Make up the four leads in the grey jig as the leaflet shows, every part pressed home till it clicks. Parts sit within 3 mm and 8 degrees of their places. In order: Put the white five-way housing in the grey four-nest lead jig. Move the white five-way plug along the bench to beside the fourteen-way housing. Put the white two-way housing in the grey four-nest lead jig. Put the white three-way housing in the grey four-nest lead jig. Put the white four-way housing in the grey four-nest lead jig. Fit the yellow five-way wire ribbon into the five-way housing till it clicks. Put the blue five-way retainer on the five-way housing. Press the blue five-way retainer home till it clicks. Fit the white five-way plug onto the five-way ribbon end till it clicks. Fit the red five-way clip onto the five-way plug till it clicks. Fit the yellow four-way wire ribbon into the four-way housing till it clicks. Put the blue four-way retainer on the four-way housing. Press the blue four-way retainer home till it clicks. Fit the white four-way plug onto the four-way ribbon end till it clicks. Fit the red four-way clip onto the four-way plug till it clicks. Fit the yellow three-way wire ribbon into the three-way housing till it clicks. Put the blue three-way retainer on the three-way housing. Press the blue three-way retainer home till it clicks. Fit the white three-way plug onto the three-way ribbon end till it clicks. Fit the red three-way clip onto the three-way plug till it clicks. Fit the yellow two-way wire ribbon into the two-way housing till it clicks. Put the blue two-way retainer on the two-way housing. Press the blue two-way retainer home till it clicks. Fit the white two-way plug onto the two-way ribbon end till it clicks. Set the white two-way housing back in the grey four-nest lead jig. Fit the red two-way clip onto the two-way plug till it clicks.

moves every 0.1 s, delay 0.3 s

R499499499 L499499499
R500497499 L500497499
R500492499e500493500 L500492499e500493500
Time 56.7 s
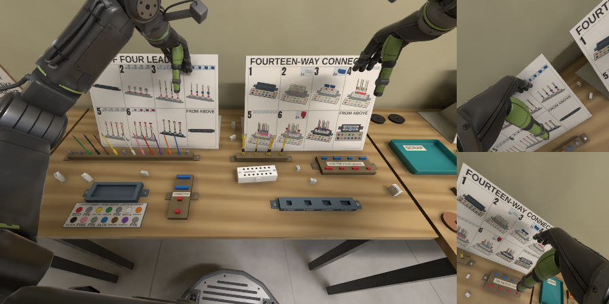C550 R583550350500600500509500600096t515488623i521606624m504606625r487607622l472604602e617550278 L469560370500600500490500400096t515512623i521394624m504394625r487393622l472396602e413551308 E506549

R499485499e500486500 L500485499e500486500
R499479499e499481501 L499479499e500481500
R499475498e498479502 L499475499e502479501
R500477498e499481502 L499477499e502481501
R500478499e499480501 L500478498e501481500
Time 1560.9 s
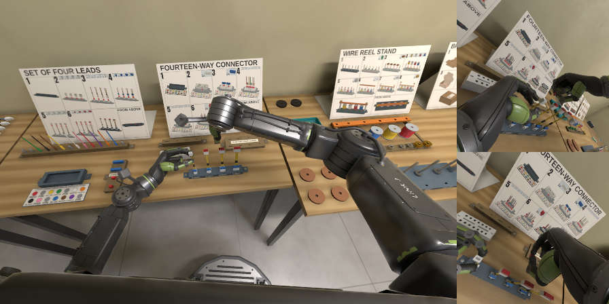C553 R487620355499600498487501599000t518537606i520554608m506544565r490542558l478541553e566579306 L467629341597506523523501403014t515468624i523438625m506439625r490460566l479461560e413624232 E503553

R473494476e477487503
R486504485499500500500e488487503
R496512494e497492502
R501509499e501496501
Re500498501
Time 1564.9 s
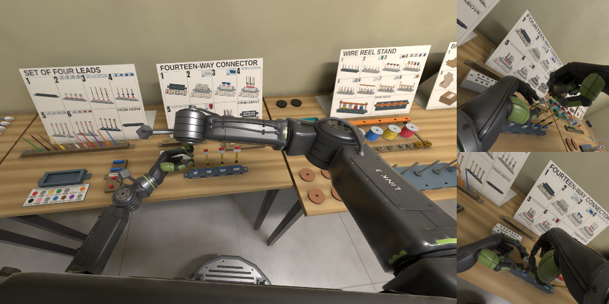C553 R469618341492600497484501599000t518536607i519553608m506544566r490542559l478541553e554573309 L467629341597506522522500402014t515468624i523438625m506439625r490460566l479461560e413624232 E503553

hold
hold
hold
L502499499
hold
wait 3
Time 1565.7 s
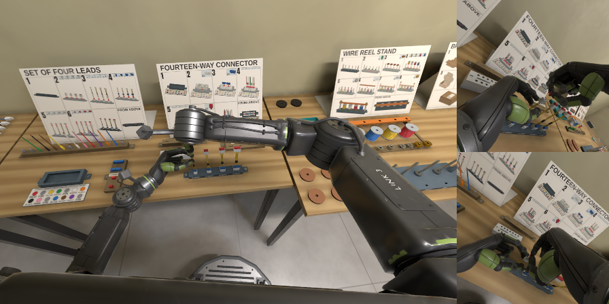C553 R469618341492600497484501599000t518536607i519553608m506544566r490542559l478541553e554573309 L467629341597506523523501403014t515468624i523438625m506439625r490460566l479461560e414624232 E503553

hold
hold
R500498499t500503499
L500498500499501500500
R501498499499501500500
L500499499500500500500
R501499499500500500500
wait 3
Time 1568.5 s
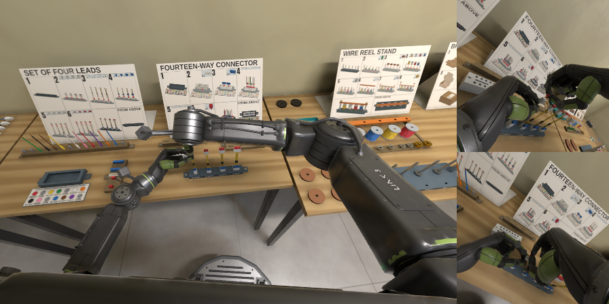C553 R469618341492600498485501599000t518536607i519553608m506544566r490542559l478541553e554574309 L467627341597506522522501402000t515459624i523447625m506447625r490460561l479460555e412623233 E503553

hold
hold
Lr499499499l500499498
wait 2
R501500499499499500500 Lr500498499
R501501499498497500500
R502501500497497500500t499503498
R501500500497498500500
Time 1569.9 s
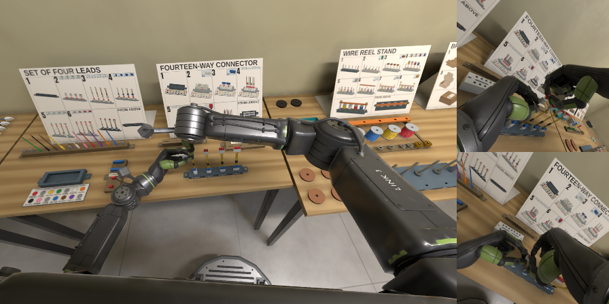C553 R469619341493600494481505598000t517536606i519553608m506544566r490542559l478541553e554574309 L467627341597506522522501402000t515459624i523447625m506447625r490457556l478458550e412623233 E503553

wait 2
R500499499502502500500
R500499499503503501500
R500499498504503501500
R501499499503503500500
R501499499502501500500
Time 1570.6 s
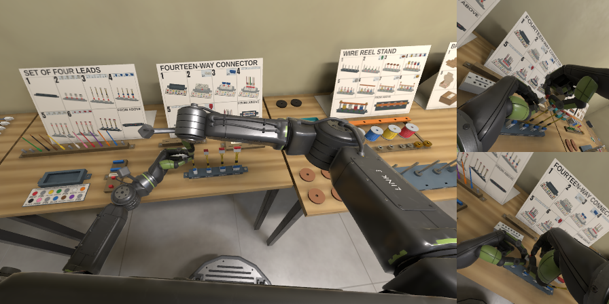C553 R469619342493600495482503598000t517536606i519553608m506544566r490542559l478541553e554574309 L467627341597506522522501402000t515459624i523447625m506447625r490457556l478458550e412623233 E503553

R501499499
hold
hold
hold
hold
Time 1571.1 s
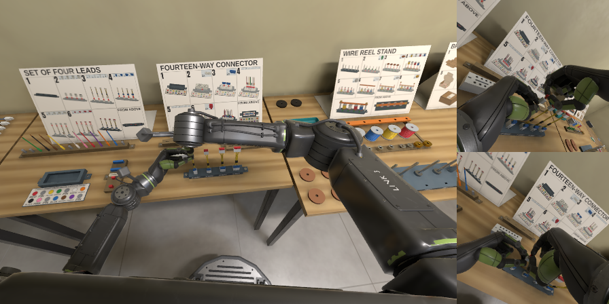C553 R469619342492600500485499599000t517536606i519553608m506544566r490542559l478541553e554574309 L467627342597506522522501402000t515459624i523447625m506447625r490457556l478458550e412623233 E503553

hold
R501499499502502500500
R501500499504504501500
R501501498
R502501499
R502501499
R501501499
hold
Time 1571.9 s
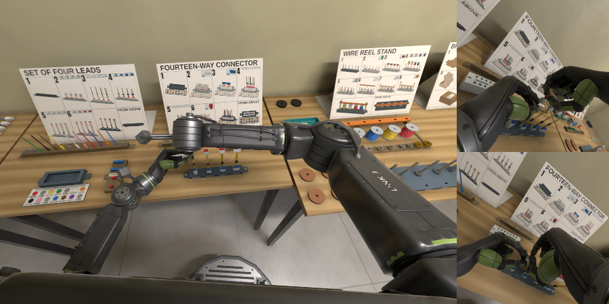C553 R468619342491600503489496599000t517536606i519553608m506544566r490542559l478541553e553575309 L467627341597506522522501402000t515459624i523447625m506447625r490457556l478458550e412623233 E503553

hold
Rt501502499i501496497
hold
hold
hold
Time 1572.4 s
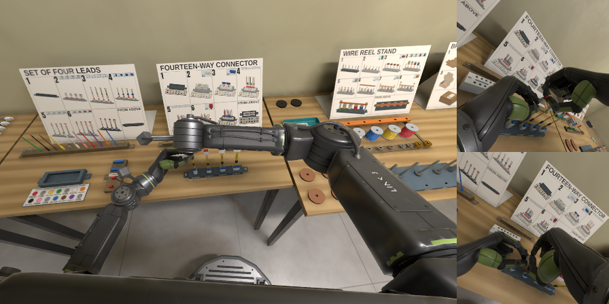C553 R469620342491600503489496599000t517536606i519553608m506544566r490542559l478541553e554576308 L467627341597506522522501402000t515459624i523447625m506447625r490457556l478458550e412623233 E503553

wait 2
Rt500501500i500498499
Rt500501500i500499500
Rt500498500i500502500
Rt500495500i500504500
Ri500504499 Lt501487495i499506498m500507496
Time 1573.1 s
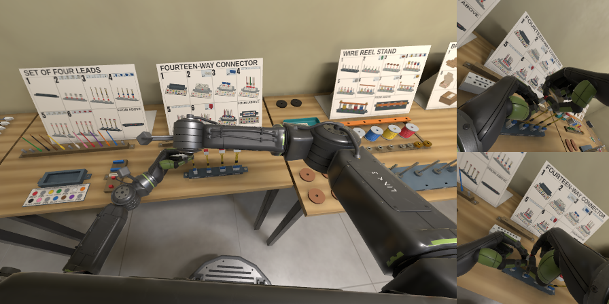C553 R469620342491600503489496599000t517536606i519553608m506544566r490542559l478541553e554576308 L467627341597506522522501402000t515459624i523447625m506447625r490457556l478458550e412623233 E503553

Rt500498500i499505500m500500502r500499501l500499501
Rt500501500i499504500m500499505r500498503
Rt500502500m500500505r500499505l500500502
R501498499m500500505l500500502e499496501
R501496499m500500502r500501503
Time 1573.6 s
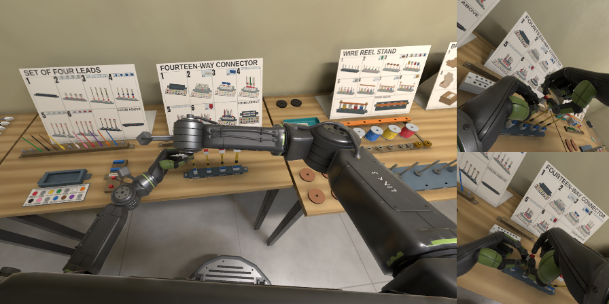C553 R469620342491600503489496599005t517531606i519558607m506544567r490542559l478541553e554576308 L467627341597506522522501402000t515459624i523447625m507447625r490457556l478458550e412623233 E503553

R501494500500500498500m500500502r500500502l500500502
R501494501498500495500m500500502
R500495501498499494500l501500502
R500497500498499496500r500500501
R501498500499500497500
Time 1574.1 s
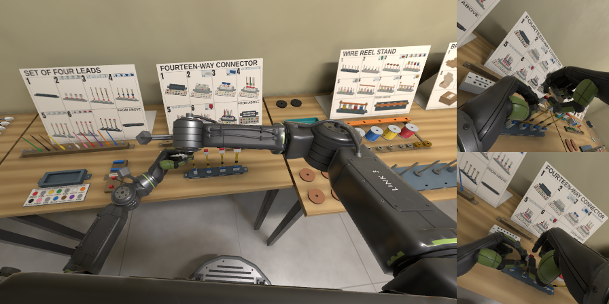C553 R469619342493600503489496599004t517533606i518561608m506544573r490541565l478540556e553574309 L467627342597506522522501402000t515459624i523447625m507447625r490457556l478458550e412624233 E503553

Rl500500501
L501498499
Rl500499501
hold
hold
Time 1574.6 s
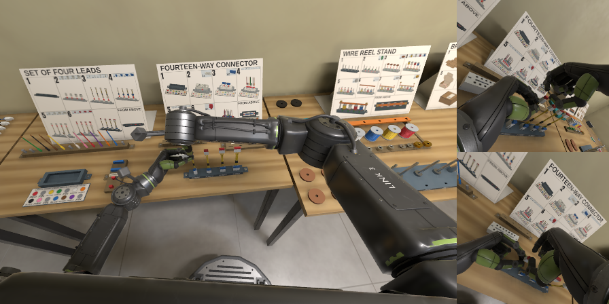C553 R469618343500600500488500599004t517533606i518561608m506543574r490541566l479540558e550572309 L467627341597506522522501403000t515459624i523447625m507447625r490457556l478458550e412624233 E503553

Rt500505500i500495500
hold
Ri500495500
Ri500495500
Ri501495500
Rt500501500
Rt500503500
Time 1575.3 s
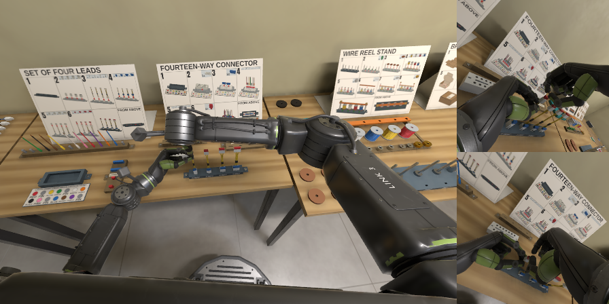C553 R469618343500600500488500599000t517538606i519556608m506543574r490541566l478539559e550572309 L467627342597506522522501402000t515459624i523447625m507447625r490457556l478458550e412623233 E503553

Rt500504500
Rt500500499i500499499
Rt500502498i500496498m500500499r500500499l501500499
Rt501502498m500500497r500500497l501500498
Rl501500497
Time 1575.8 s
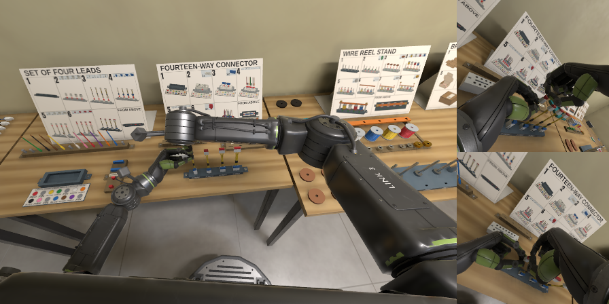C553 R469618343500600500488500599000t517540606i519552608m506544574r490541566l478539559e550572309 L467627342597506522522501402000t515459624i523447625m507447625r490457556l478458550e412623233 E503553

Rm500500497r500500497
Rm500500497r500500497l500501498 L501499499501500500500
R502499497r500501498 L501499499503500500500
Rm500500498r500501498 L501499499503500501500
R501499497 L501499498503500501500
Rt500502499i500498498 L501498498502500500500
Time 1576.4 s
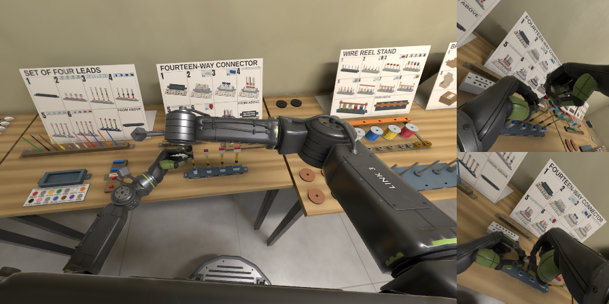C553 R469618342500600500488500599000t517540606i519551608m507544570r490540562l479540555e550572309 L467627342597506522522502403000t515459624i523447625m507447625r490457556l478458550e413624233 E503553

L501499499
hold
Rt500501499
hold
Ri500499499 Lt502486495m499506497
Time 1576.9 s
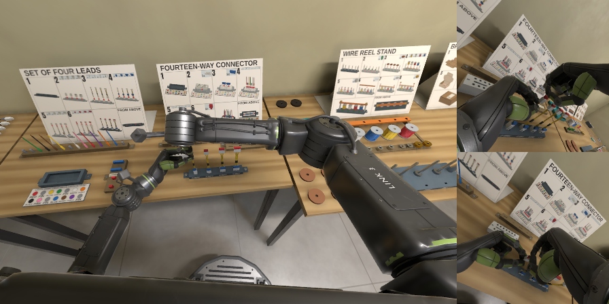C553 R469618342500600500488500599000t517540606i519551607m507544568r490541561l479540555e550572309 L467627341597505522522505403000t515459624i523447625m507447625r490457556l478458550e415625232 E503553

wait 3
R501499500
R501501500500499501500
R501503500
R501505499
R501506498
R501507498t501503499i501496498
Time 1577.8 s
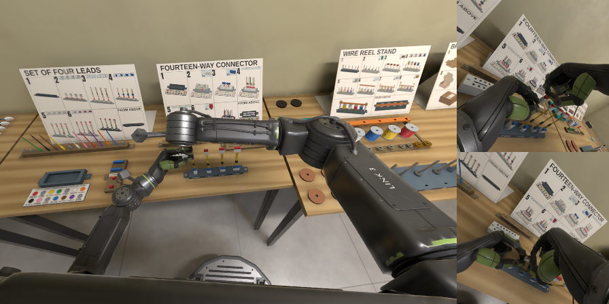C553 R469619342499600500487500599000t517539606i519551607m507544568r490541561l479540555e550572309 L467627341597505522522505403000t515459624i524447626m507447625r490457556l478458550e415625232 E503553

R501508498t501504499
R502509498
R502509498
R502509498
hold
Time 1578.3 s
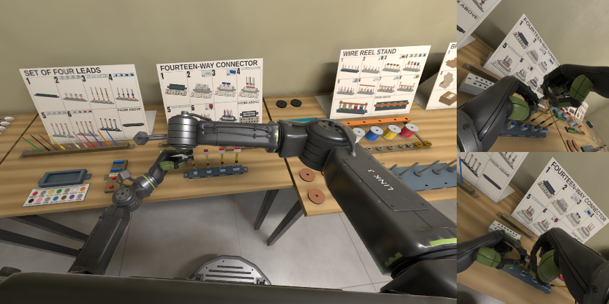C553 R469621342499600501487499599000t517540605i520551607m507544568r490541561l479540555e550574309 L467628341597506523522505403000t514459624i523447625m507447625r490457556l478458550e415625232 E503553

hold
R502505498
R502502499
R502500499 Lt505486495m499507497
R502498499
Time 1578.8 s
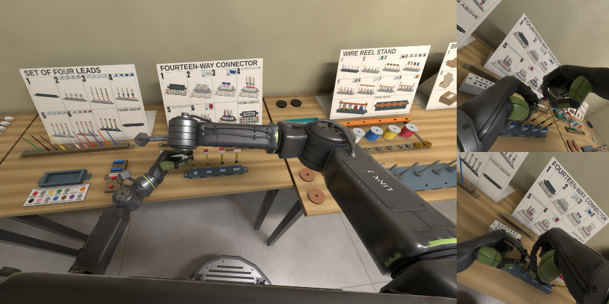C553 R469622342499600501487499599000t517539604i520551606m507544568r490541561l479540555e550574309 L467628341597506523522505403000t514459624i523447625m507447625r490457556l478458550e415625232 E503553

R502497499500500499500
R501496499m500500501
R501494499
R501493499e498493502
Rt501504499i501495498m500500499
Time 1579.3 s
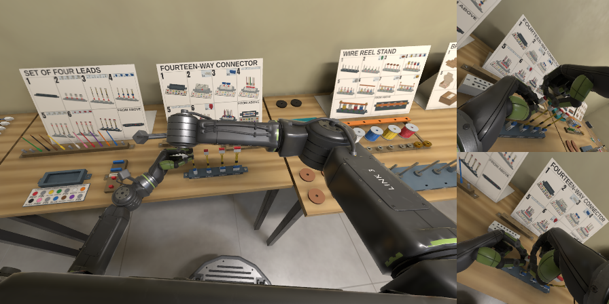C553 R469619342500600500487500599000t517540605i520551607m507544568r490541561l479540555e550573309 L467627341597505522522505403000t515459624i523447625m506447625r490457556l478458550e415625232 E503553

Rt501505498i501495497l500500499
Ri500494497m500500498r500500499
Rt501506497i500494496r500501498l500500499
Rt501507497i501493496m500501498l500501499
Rt502508496i502493495m500501498r500501498l500501498
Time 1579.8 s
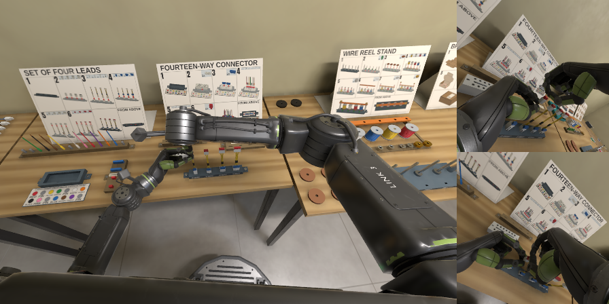C553 R469618342500600500487500599000t517540606i521551608m507544568r490541560l478540555e550571309 L467627341597505522522505403000t516459624i523447625m506447625r490457556l478458550e415625232 E503553

Rt501503499i501497498m500500497r500501497
Rt501502499i501498499m500500498r500500498 Lt502486495
R501498499t500501499i500499499m500500501r500500501l501500501
Ri500499499r500499502l501499502
Rm500500503r500499502
R501499499r500499502
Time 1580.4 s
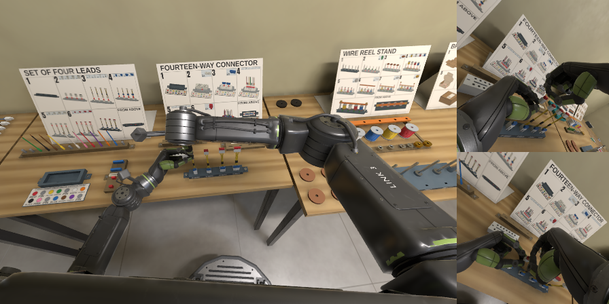C553 R469618342500600500487500599000t517540606i520551608m507544564r490543557l478541552e550571309 L467627341597505522522505403000t516459624i523447625m506447625r490457556l478458550e415625232 E503553

Rt501499500i500502500m500500502l500500502 L501499499
Rt500494501i499508500m500499505r500500502l500500503 L501501498
R501501498t500491501i498512500m499500504r500500502l500500503
R501503497t500492501m499501503r500500502l500500503 L501501498
R501504496t500496500m500500502r500500502 L501501499
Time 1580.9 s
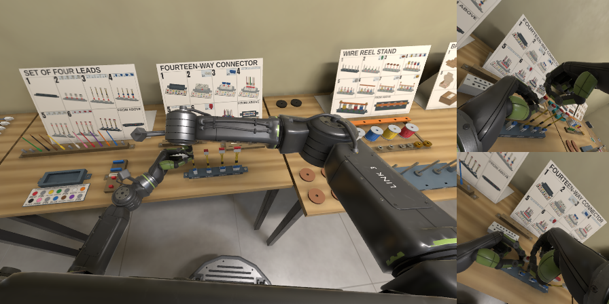C553 R469618342500600500487500599000t517539606i519552608m507544568r490541560l479540555e550571309 L467627341597505522522505403000t516459624i523447625m506447625r490457556l478458550e415625232 E503553

R501504497i500502500m500500502r500500502 L501501499
R501503497r500500502l500499501
R501502498m500500502r500500502
Rl501499501 L501499499
Rr500499501
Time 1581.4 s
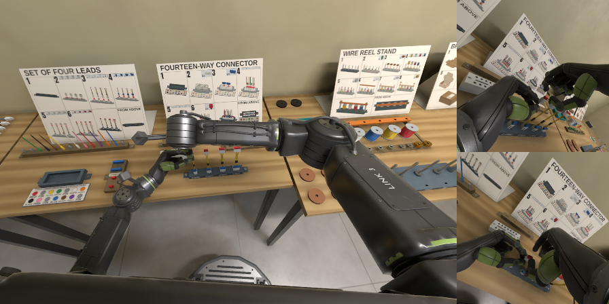C553 R469620341500600500487500599008t517531607i518564608m506544573r490541564l478540559e550573309 L467628341597505522522505403000t515459624i523447625m506447625r490457556l478458550e416625232 E503553

Rr500499501
hold
Lt501487495
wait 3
R501501498500501500500
R501504498
R501507498
R501507498
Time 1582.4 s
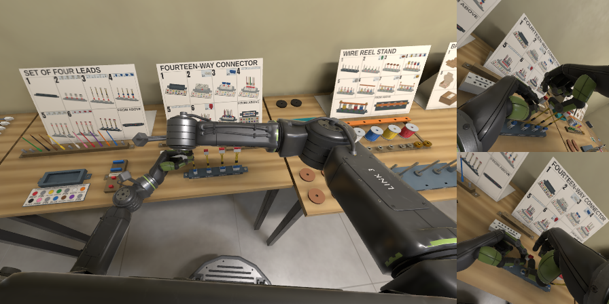C553 R469621341500600500487500599009t517530607i518564608m506544575r490540566l479539560e550573309 L467628341597505522522505403000t515459624i523447625m506447625r490457556l478458550e416625232 E503553

R501506499
R502504499
R502502499
R501500499
hold
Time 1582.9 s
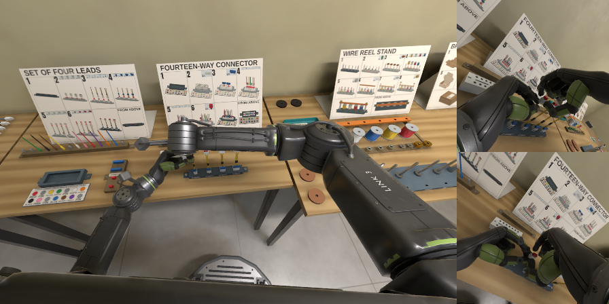C553 R469625341500600500488500599009t517530607i518564608m506544575r490540566l479539560e550575308 L467628341597505522522505403000t515459624i523447625m506447625r490457556l478458550e416625232 E503553

hold
Rt500505500i500496500
hold
Ri500496500
Ri500496500
Ri500496500
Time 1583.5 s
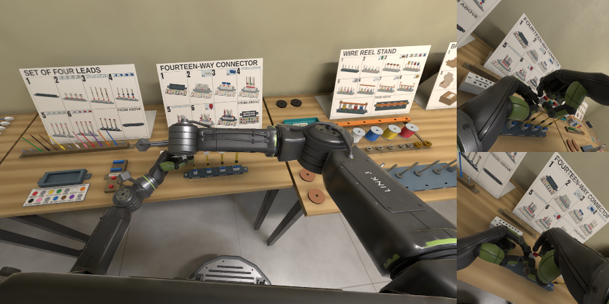C553 R469625341500600500488500599005t517533607i518562608m506544575r490540566l479539560e550575308 L467628341597505522522505403000t515459624i523447625m506447625r490457556l478458550e416625232 E503553

Rt500497500i500496500
Rt500496500i500496500
Ri501496500
Rt501500500i500500499
Rt501503499i501499498m500500498r500500499l500500499
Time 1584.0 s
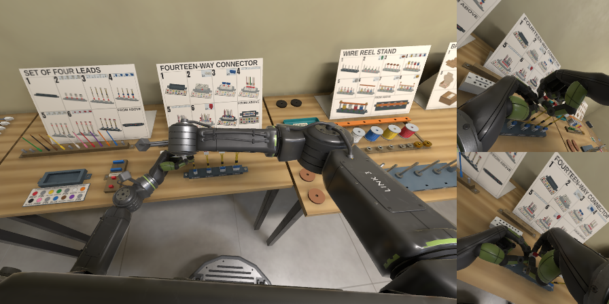C553 R469625341500600500488500599001t517534607i518557608m506544575r490540566l479539560e550575308 L467628341597505522522505403000t515459624i523447625m506447625r490457556l478458550e416625232 E503553

Ri500498499m500500497r500500497l500500498
Ri500498499m500500497l500500497
Rt500502499i500498499m500500497r500500497
Ri501497499m500500497l500501498
Rr500501498
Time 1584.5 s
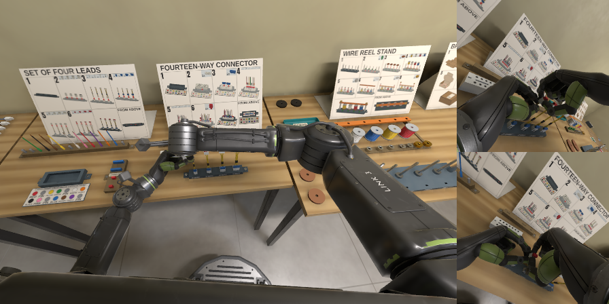C553 R469625341500600500488500599001t518534606i519555608m506544572r490540564l479539558e550575308 L467628341597505522522505403000t515459624i523447625m506447625r490457556l478458550e416625232 E503553

Ri500497499m500500498l500501498
hold
hold
hold
Lt502490496i499505498m500505498
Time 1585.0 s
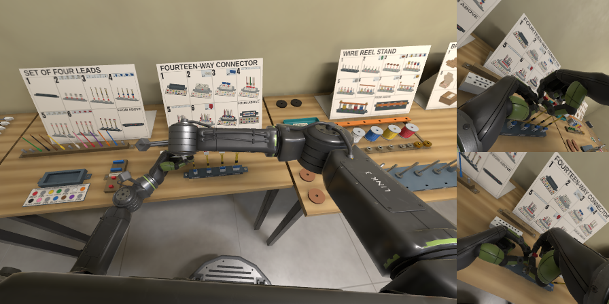C553 R469625341500600500488500599000t518535606i519555608m506544568r491541561l478540555e550575308 L467628341597505522522505403000t515459624i523447625m506447625r490457556l478458550e416625232 E503553

Lt502492498i500504499m500504499
Lt502494498i500503499m500503499l500500501
Lt501495498i500502499r500501501
Lt501496498m500502498r500501502l501501502
L501499499t501496499i499501500r500501503l501501503
Lt501496499m499502499r500501503l501501503
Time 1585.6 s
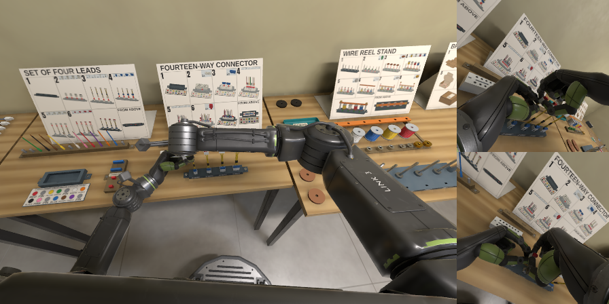C553 R469625341500600500488500599000t518535606i519555608m507544568r490541561l478540555e550575308 L467628341597505522522505403000t515460624i524447626m507447626r490457556l478458551e416625232 E503553

Lr500501503
Lt501497500m500501500
Lt500499500i500500499r500500499l500500499
Lt500501500i500499500m501499500
Lt500503499i500496500m500497499
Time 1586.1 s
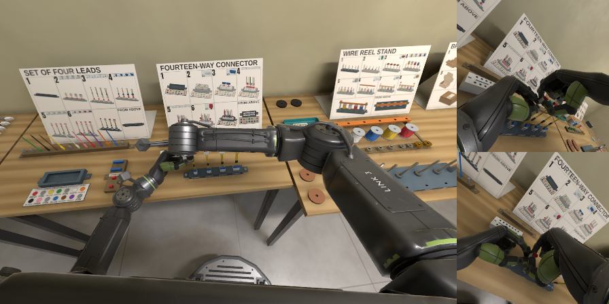C553 R469625341500600500488500599000t518535606i519555608m507544568r490541561l478540555e550575308 L467629341597505522522505403000t515461625i523447626m506447625r490459560l479460554e416625232 E503553

Lt500505499i500495500m500495499r500499499
Lt500507500i500492500m500493500r500500502l500500502
Lt500504500i500495500r500501505l500500503
Ll500500503
Lr500501504
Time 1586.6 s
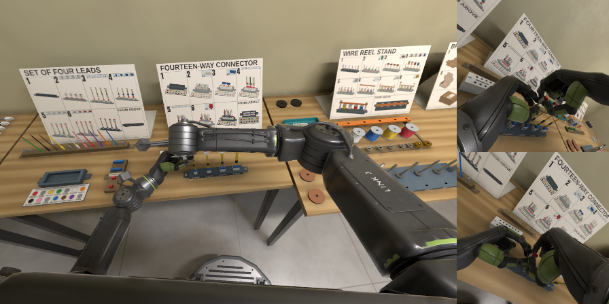C553 R469625341500600500488500599000t518535606i519554608m507544568r490541561l478540555e550575308 L467629341597505522522505403007t515465624i523443625m507443625r490458559l478460553e416625232 E503553

Ll500500502
Lr500500502
hold
Ll500501501
Ll501501502
Ri501497498 Lt500496500i500505500m499505500
R501499500m500500499r499501499 L501500499
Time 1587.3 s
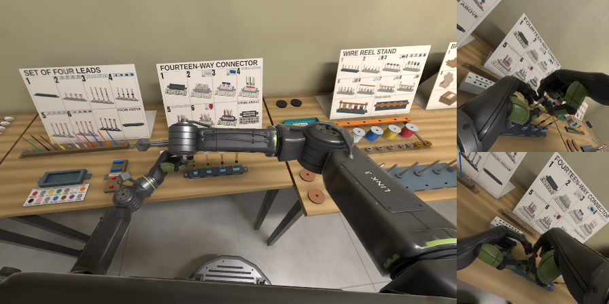C553 R469625341500600500488500599000t518535606i519554608m507544568r490541561l478540555e550575308 L467629341597505522522505403014t515467624i523439626m507439625r490460566l478460558e416625232 E503553

R501499501t499502500i501496498 Lt500496500i500506500m500505500
Rm500500499r500500499l500500499 Lt500496500i500506500m500505500
Rm500500499r500500499 Li500506500m500505500
L501499499t500496500m500505500
Lt500498500i500502499
L501499499t500496499i499504499m500501499r500500499l500500499
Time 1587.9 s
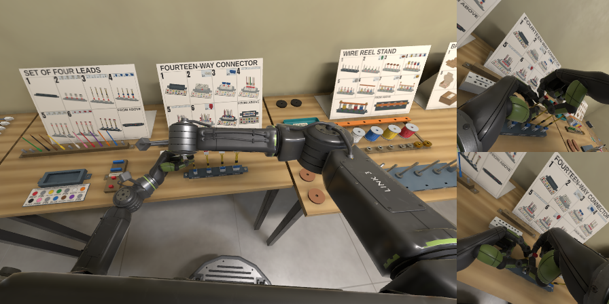C553 R469625341500600500488500599000t517534606i519554608m507544567r490542560l478540554e550575308 L467629341597505522522505403003t515463624i524445626m506445625r490460566l479461560e416625232 E503553

Lt500494498i499505498m500502498r500500497l500500497
Lt500493498m500503498
Li499506498r500500497l500500497
Lt500495498i499505498r500500497l500500498
Ll500499498
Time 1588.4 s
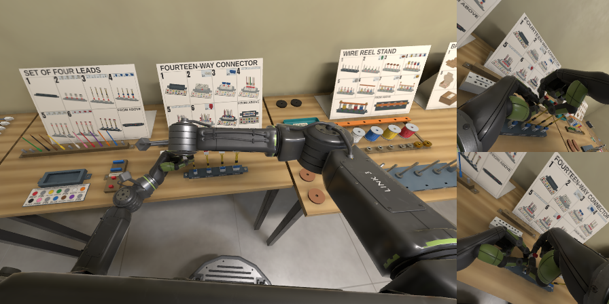C553 R469625341500600500488500599000t517534606i519554608m507544567r490542559l478540554e550575308 L467629341597505522522505403000t515461624i524448626m506448625r490460565l479461559e416625232 E503553

Lr499499498
hold
Lt501495499m499502500
hold
Rt501503499
Li499504499m500502499
Lt500496499r500500501
Ll501501501
hold
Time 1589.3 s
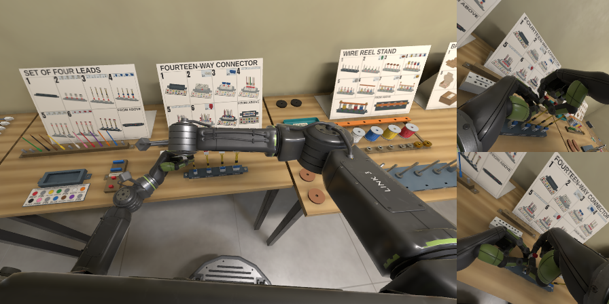C553 R469625341500600500488500599000t517534607i519553608m507544567r490542559l478540554e550575308 L467629341597505522522505403000t516461624i525448626m506448626r490459560l478460555e416625232 E503553

Lm500501499r500500501
Lt500496499r500500501l500500501
Lr500500501
Lt500497499i499503499
Lt500499500i500501500m500501500
Lt500501500i500499500m500499500r500500499l500500499
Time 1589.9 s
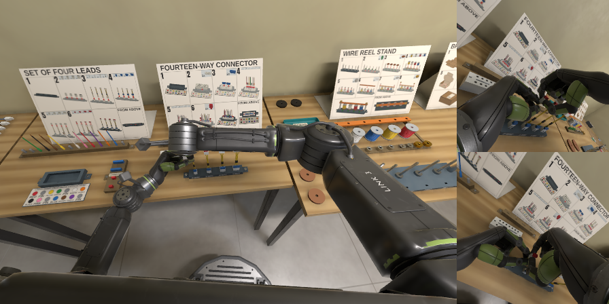C553 R469625341500600500488500599000t517534607i519553608m507544567r490542559l478540554e550575308 L467629341597505522522505403000t516462625i525448626m506448625r490459562l478460556e416625232 E503553

Lt500503500i500497500m500497500
Lt500505500i500495500m500495500
Lt500507500i500491499m500492500r500500502l501500501
Lt500504500i499490500l501501502
Lt500501500i499495500l501501503
Li499499500r500500502l500500502
